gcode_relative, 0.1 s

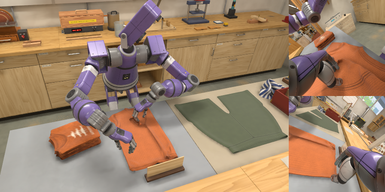R 632 -168 912, 1 3 -100, 35 94 3, 32, tips 15 23 125, 21 70 125, 4 70 126, -12 71 121. L 350 3 828, 0 0 -100, -5 100 0, 30, tips 15 -25 124, 21 -69 126, 4 -69 125, -13 -70 122. Base. Camera 1309 -327 1721, -76 28 -58, 33 94 2

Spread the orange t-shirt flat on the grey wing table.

T1 G91 G1 X2.7 Y0.5 Z-1.8 A0.0 B0.0 C0.7 S32.2
T2 G91 G1 X4.1 Y-6.7 Z0.0 A0.0 B0.1 C0.7 S29.7
